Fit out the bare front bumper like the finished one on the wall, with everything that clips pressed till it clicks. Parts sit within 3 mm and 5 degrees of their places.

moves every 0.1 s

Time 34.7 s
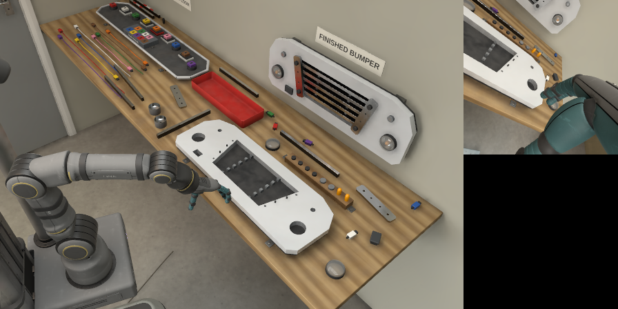C545 R482726430500600500595500532081t513490603i518589604m503590605e380684416

R501500500
R501497500
R501491500e500491500
R501481500e500482500
R501472500e500474500
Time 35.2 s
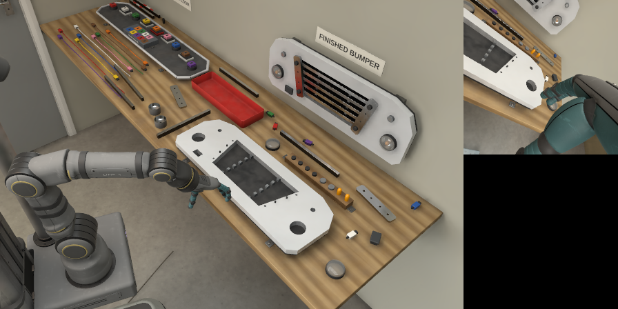C545 R482723430500600500595500532081t513490603i518589604m503590605e380681416

R501468499e500472500
R501468499e500472500
R501470499e500472500
R501472500e500472500
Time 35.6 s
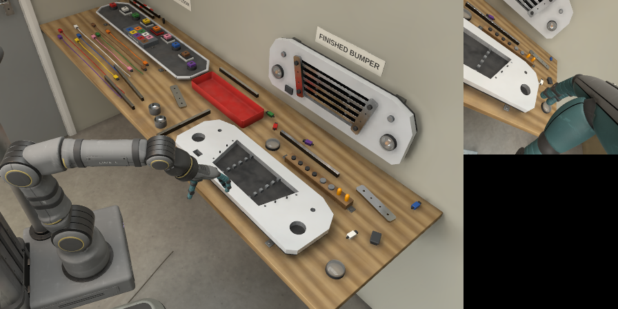C545 R482713429500600500595500532081t513490603i518589604m503590605e380672416

R501477500e499472500
R501485500e499478500
hold
hold
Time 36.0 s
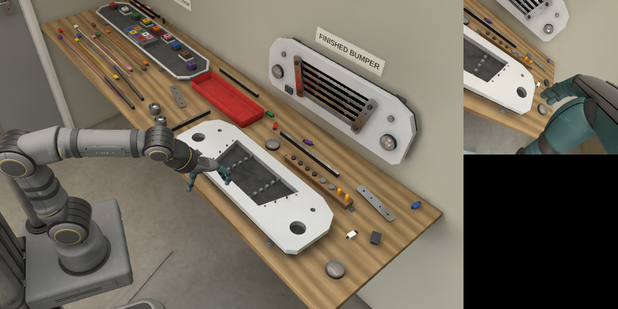C545 R482707430500600500595500532081t513490603i518589604m503590605e380665416

hold
hold
hold
hold
Ri501500500m501500500
Ri502500500
Rm502500500
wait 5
R502503498
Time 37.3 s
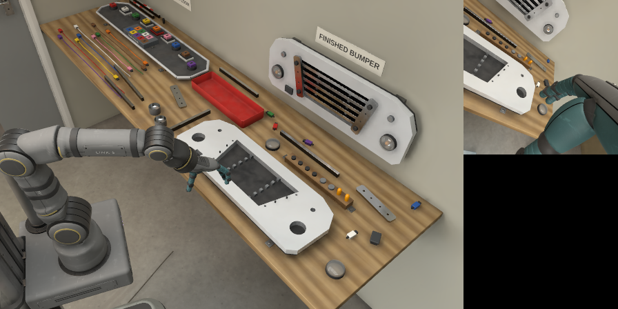C545 R482707430500600500595500532081t513490603i520589604m505590605e380665416

R506509493498499501500
R510519487497498502500e512499506
R515528479496497503500e519498508
R518538470496497503500e526498508
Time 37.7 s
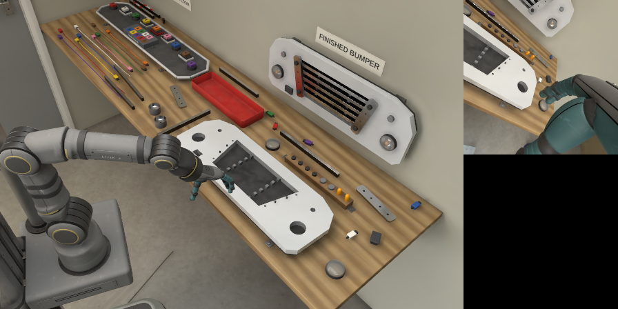C545 R485713425498600496594503534081t513490603i520589604m505590605e383664417

R520547461496497504500e532498505
R519555452497497504500e536500499
R516561444498497504500
R511564439
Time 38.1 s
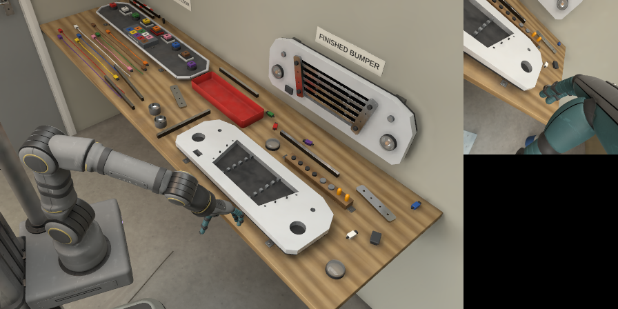C545 R491731409494600493592508537081t513490603i520589604m505590605e395664417

R505565436501499501500e536506476
R498564435502500500500e531508468
R492560436503502498500e525510461
R488554440504503497500e517512459
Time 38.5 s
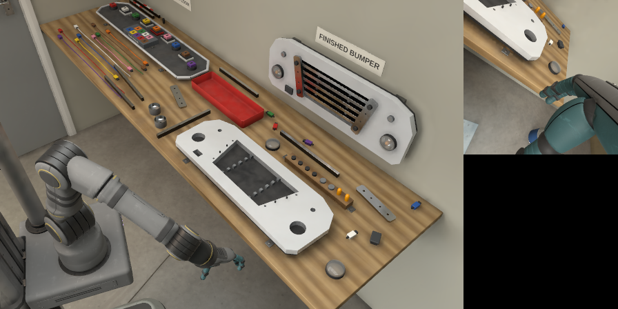C545 R490752389494600496592508538081t513490603i520589604m505590605e406666408

R486547448504504496500e510513460
R485539456503504496500e504512464
R487531465502504495500e500510469
R489522473501503496500e497508476
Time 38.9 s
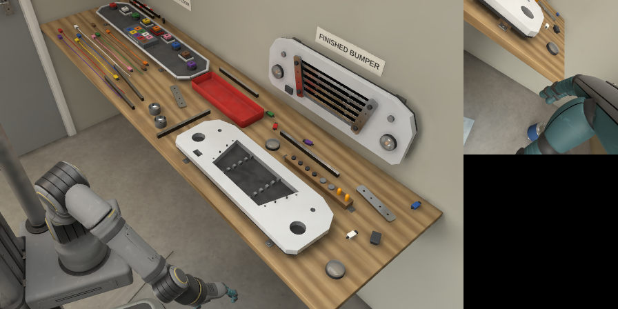C545 R485765375498600500594502534081t513490603i520589604m505590605e408670396

R493514483501503497500
R496507491
hold
hold
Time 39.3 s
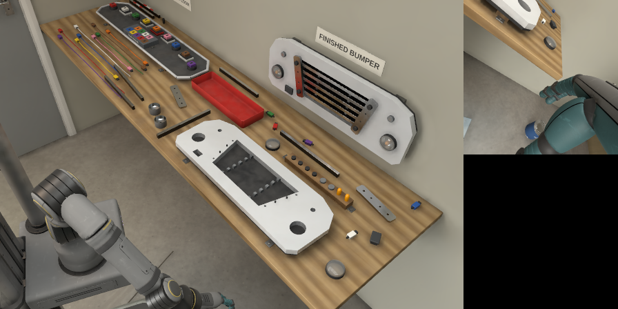C545 R484767371500600500595500532081t513490603i520589604m505590605e408672392

hold
hold
B500503501
B501508502
B502514503
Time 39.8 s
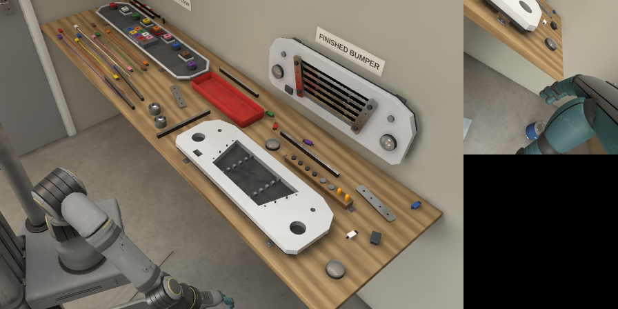C545 R484767374500600500595500532081t513490603i520589604m505590605e407672393

B502520505
B502527506
B503533508
B504539509
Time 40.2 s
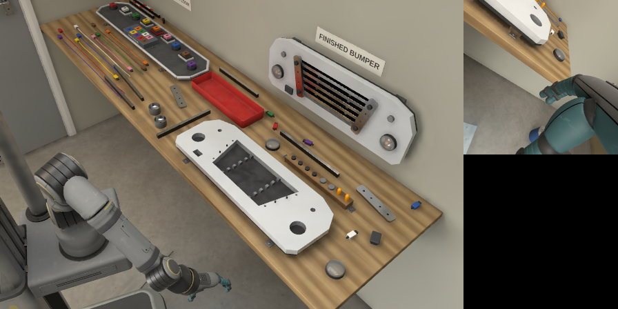C545 R481767388500600500594500534081t513490603i520589604m505590605e405672404

B504544510
B505548511
B505553513
B505558514
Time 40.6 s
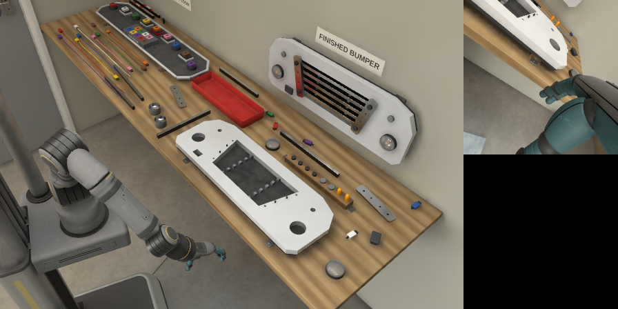C545 R478767412500600500593500537081t513490603i520589604m505590605e401672425

B505562515
B506565515
B506568516
B506570517
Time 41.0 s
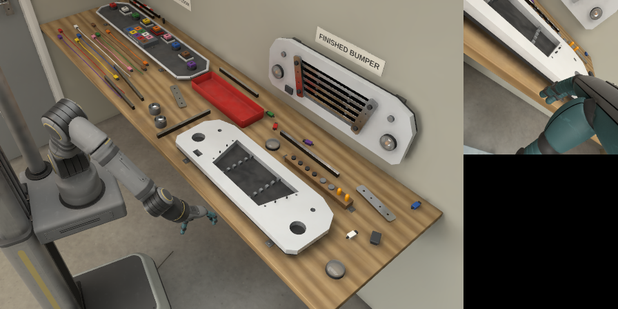C545 R471767444500600500591500541081t513490603i520589604m505590605e393672453

B506572517
B507574517
B507575518
B507575518
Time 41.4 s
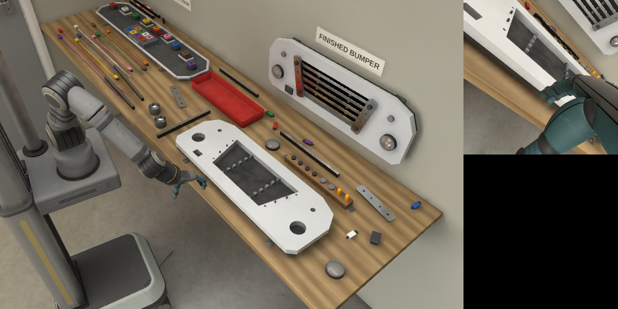C545 R461767480500600500589500546081t513490603i520589604m505590605e384672484

B507575518
B506574518
B506573518
B506571517
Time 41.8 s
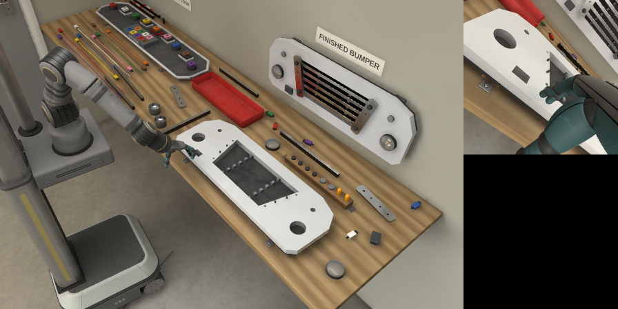C545 R450767515500600500586500551081t513490603i520589604m505590605e372672515

B506569516
B506566515
B506563515
B506559514
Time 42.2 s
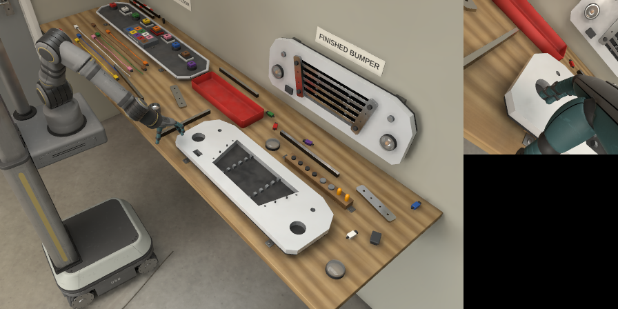C545 R438767545500600500584500555081t513490603i520589604m505590605e361672542

B505555513
B504550512
B504546511
B504540510
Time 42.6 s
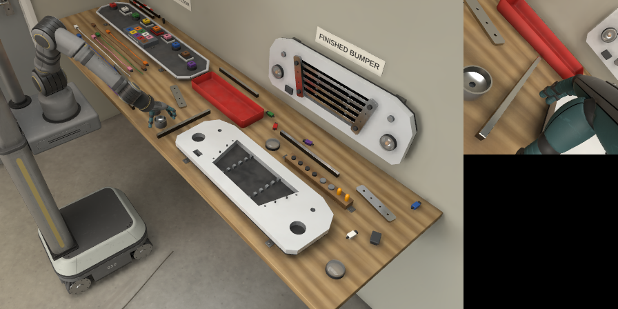C545 R429767567500600500582500557081t513490603i520589604m505590605e351672563

B504535508
B503529507
B502523505
B501516504
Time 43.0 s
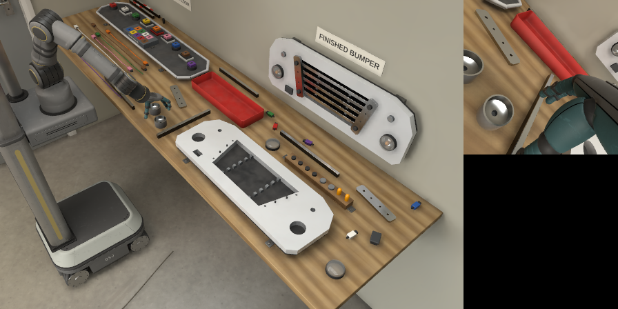C545 R423767580500600500581500559081t513490603i520589604m505590605e345672575

B501510502
hold
hold
hold
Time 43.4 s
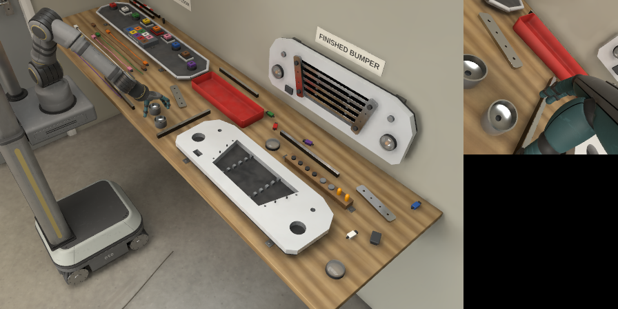C545 R422767581500600500581500559081t513490603i520589604m505590605e343672577

hold
hold
R501509507500499500500t500502501i500495501m500497500
R502519514500498500500t500504501i500492501m500495500
R503531521500497500500t500505501
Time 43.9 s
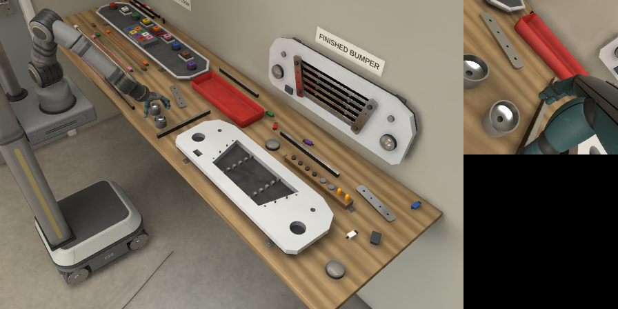C545 R422769583500600500580500560081t513491604i520584605m505587605e345673576

R503539523499497500500t500505501i500495500m500495500
R503538517499497500500m500495500
R501533510t500503500m500495500
R501521504t500503500
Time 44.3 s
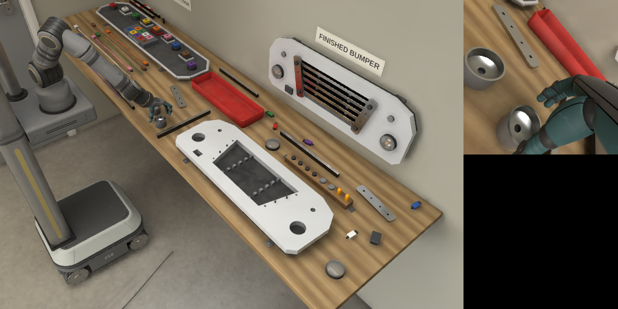C545 R423781588500600500578500562072t513496605i520579605m505581605e351678572

hold
hold
Rt500507501i500496501m500495500
Rt500501500i501500500m500499500
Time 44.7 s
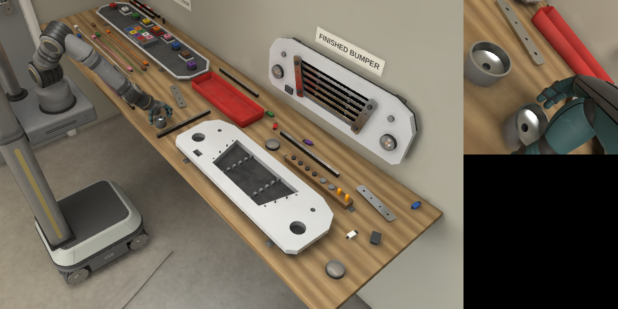C545 R423784589500600500578500563068t513499605i520579605m505579605e352679570

Ri500501500m500501500
Rt500501499i500497499m500496500
Rt500503500i500496500
hold
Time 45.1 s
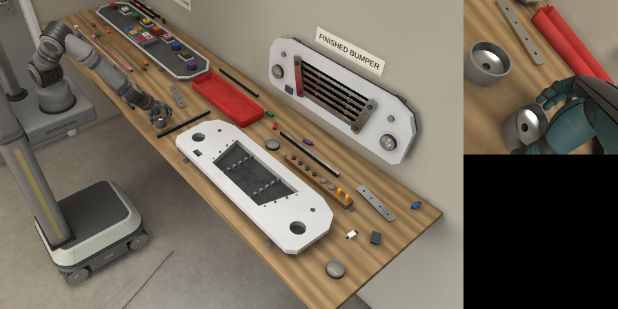C545 R423784589500600500578500563061t513502605i520576605m505575605e352679570

Rt500504500i500495500m500495500
Rm500495500
Rt500503500i500496500m500495500
Rt500504500i500495500m500495500
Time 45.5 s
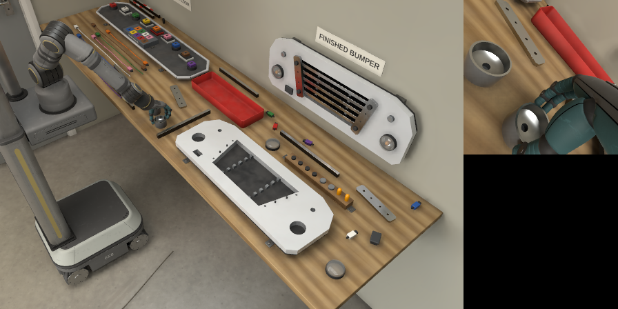C545 R423784589500600500578500563052t513505605i520571605m505570605e352679570

Rt500504500i500495500m500495500
Ri500495500m500495500
Rt500498500i500495500m500500499
Rt500503500i500499500m500498500
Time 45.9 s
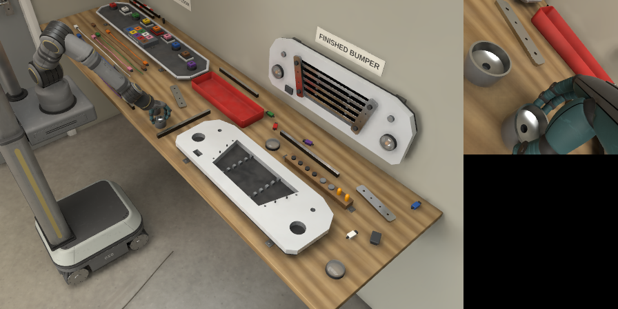C545 R423784589500600500578500563048t513506605i520567605m505567605e352679570

Rt500510500i500498500m500497499
Rt501517499i499496500m500493499
Ri499495499
R500494500i499493499m500492498
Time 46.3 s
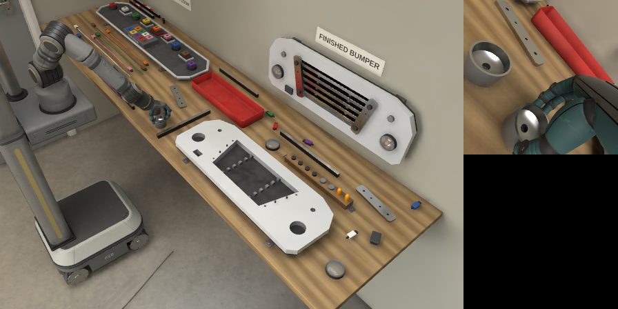C545 R423784589500600500578500563046t513508605i520567606m505567605e352679570

R500484500
R501467499
R503450499500501500500
R513444491500507500500
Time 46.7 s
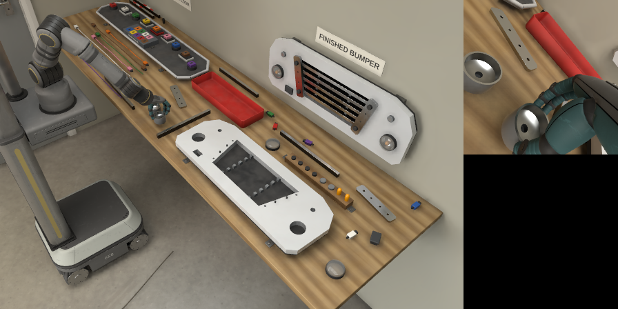C545 R424776588500600500578500562046t513508605i520566605m505566605e348675575

R530450478501517500500
R548465464501527501500
R560480454500533501500
R566492450500537500500
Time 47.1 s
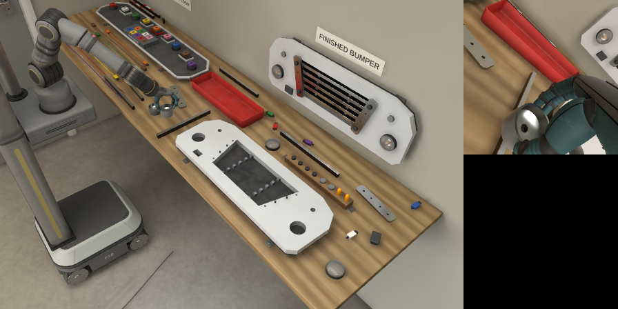C545 R436762579499600500591500542046t513508605i520566605m505566605e349674579

R568498448499538500500
R565503451499537499500
R558509456499533499500
R544516468499525499500
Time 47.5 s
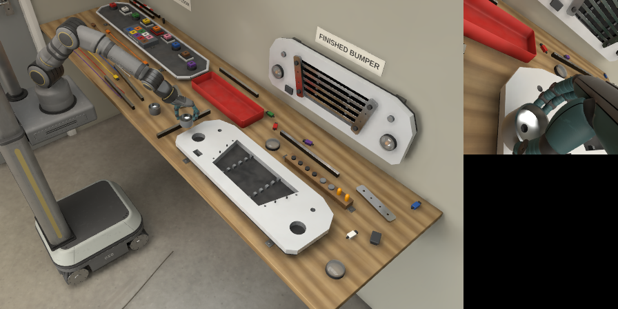C545 R457762563499600501600501502046t513508605i520566605m505566605e363683582

R527523481499515499500
R512522492
R504515497
hold
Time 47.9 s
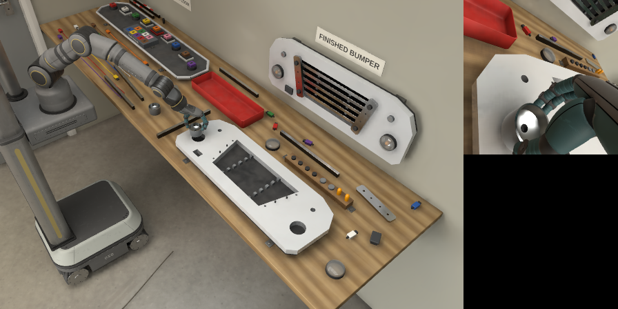C545 R463769558500600500599500489046t513508605i520566605m505566605e370691582

R500503500
hold
Rt499514498i500493499
hold
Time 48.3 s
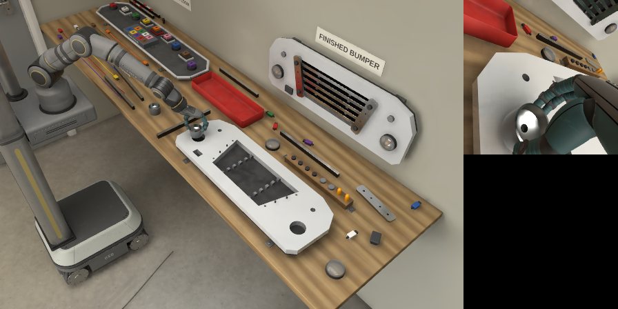C545 R464769558500600500599500489046t513508605i520566605m505566605e370691582

R501500499
R503501497
R504501495
R505501494
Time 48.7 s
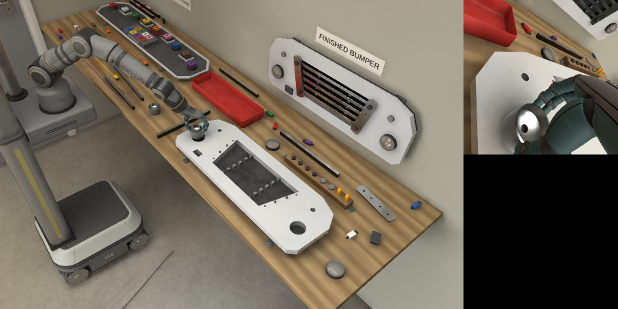C545 R464770557500600500599500489046t512508604i520566605m505566605e371692582

R504501494t502514499
R504502495
R504502496
R503504497
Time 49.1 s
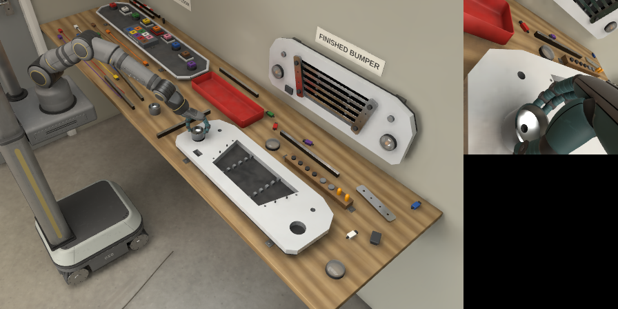C545 R465770555500600500599500489046t513508604i520566605m505566605e372694581

R502504498
R500505500
R500505501
R500506501
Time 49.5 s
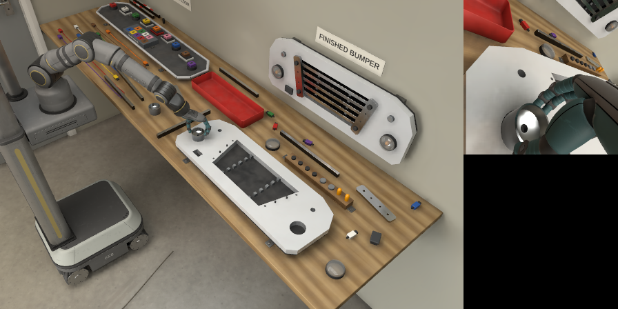C545 R466772554500600500599500489046t513508604i520566605m505566605e372695580

R500507500
R500508500
R499509499
R499510499
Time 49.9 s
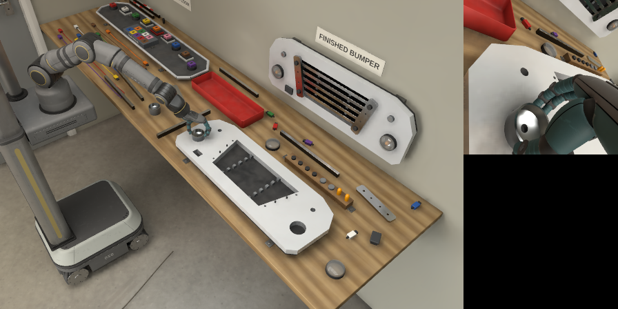C545 R466774555500600500599500489046t514508604i520566605m505566605e373696580

R500508500
R500507501
hold
hold
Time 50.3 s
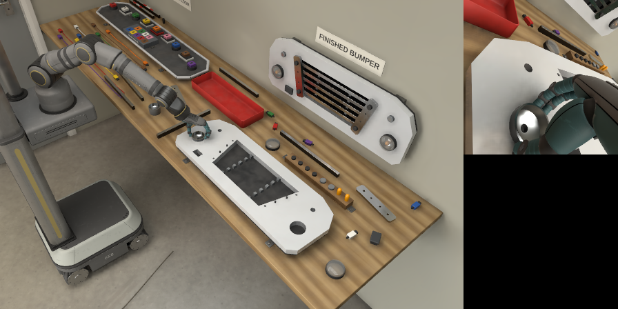C545 R466777555500600500599500489046t514508604i520566605m505566605e373697580

hold
Rt500507500i499497500m500496500
R500500500t501500500i500499500m500499500
Rt500499500i500501500m500501500
Rt500499500i500502500m500502500
Rt500498500i500503500m500503500
R500498500t500497500i500503500m500503500
R500488500t499496500i500508500m500508500
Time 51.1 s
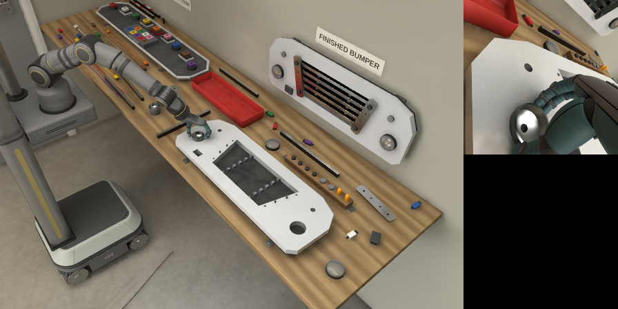C545 R466777554500600500599500489051t514505605i520569605m505569605e373697580

R497476503500498500500t499498500i500505500m500506500
R483471517500491500500t499494500i500509500m500509500
R466475533500481500500t500496500
R450483548500473500500t500497500
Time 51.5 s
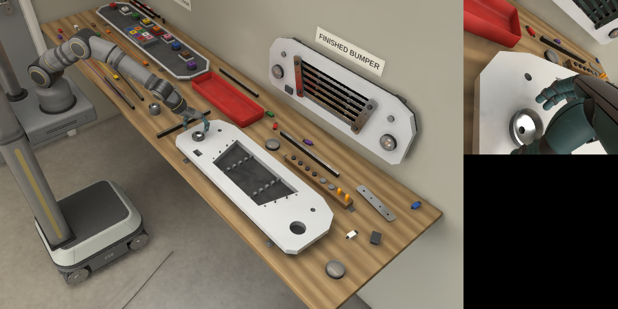C545 R462769558500600500600500497066t513499605i521578605m505578605e368689580

R441491558500467500500
R435496563500464500500
R433498565500462500500
R433499566500462501500
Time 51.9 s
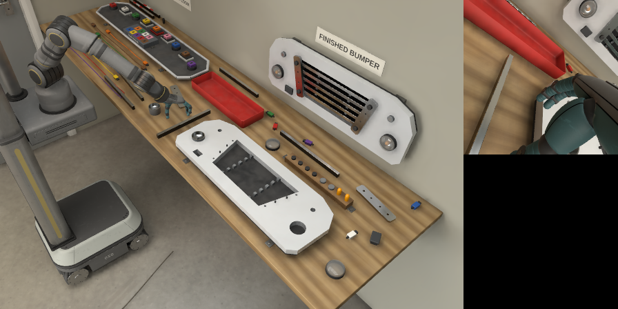C545 R442767578501600500594499534068t513499605i520579605m505579605e354677577

R433499565500462501500
R436500562500464501500
R441500557501467501500
R452500546501473501500
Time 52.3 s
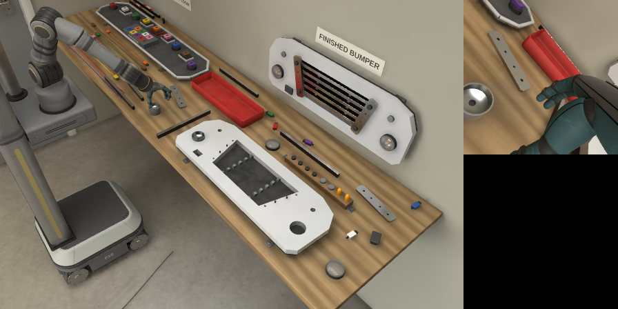C545 R421767598500600499573500568068t513499605i520579605m505579605e343671579

R465500534501480501500
R479500521501488500500
hold
hold
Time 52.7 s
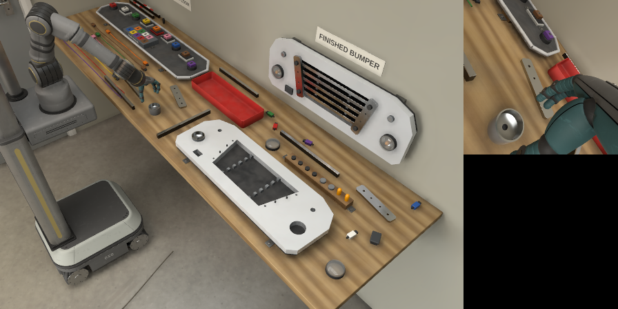C545 R412767607500600500560500580068t513499605i520579605m505579605e340669582

R500500501500499501500
hold
hold
hold
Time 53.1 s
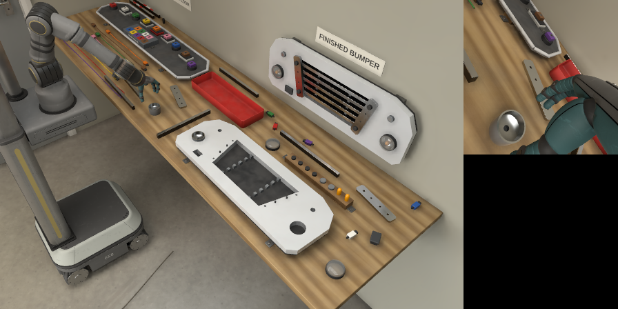C545 R412767607500600500559500580068t513499605i520579605m505579605e340669582

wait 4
R501500501
hold
hold
hold
R503509503
R505520506
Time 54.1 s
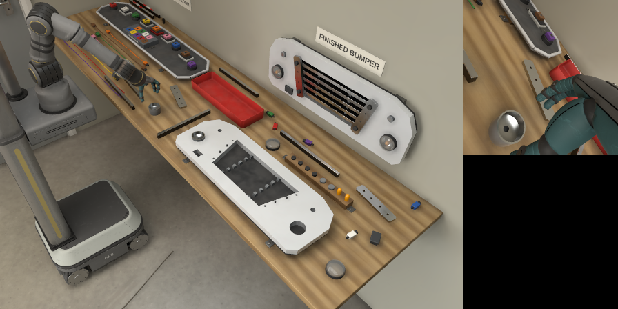C545 R412767607500600500559500581068t513499605i520579605m505579605e340669581

R507533509
R508540510
R506538508
R504531505500500499500
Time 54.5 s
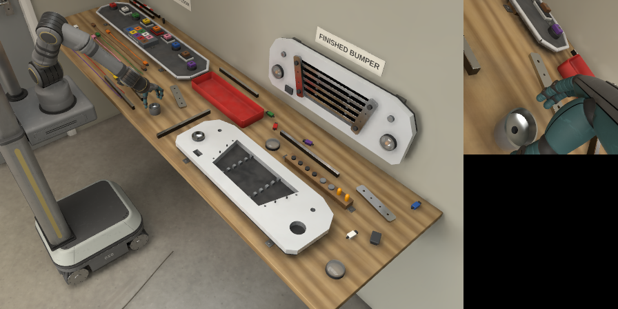C545 R414779610499600500559500581068t513499605i520579605m505579605e349675575

R501519502
hold
R500503500
hold
